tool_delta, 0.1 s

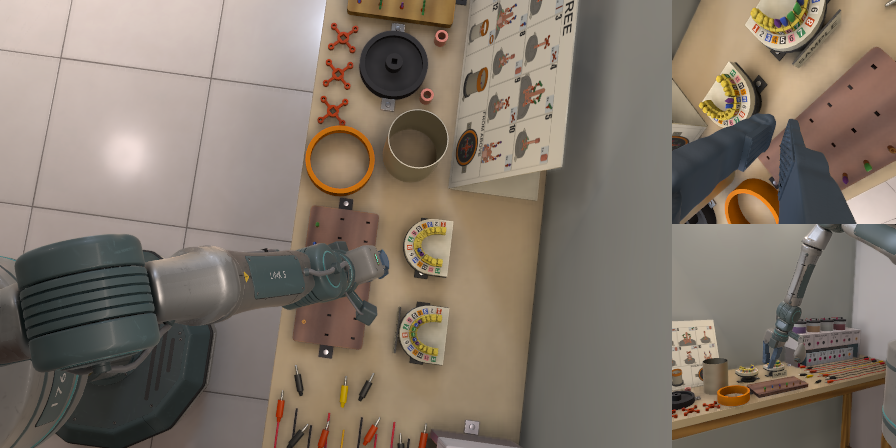R 68 1213 83, 38 92 9, -87 39 -31, 11. Base. Camera 1301, 1 99 13, 100 -1 0

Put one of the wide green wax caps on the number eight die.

R495521496497485511500 B500500500
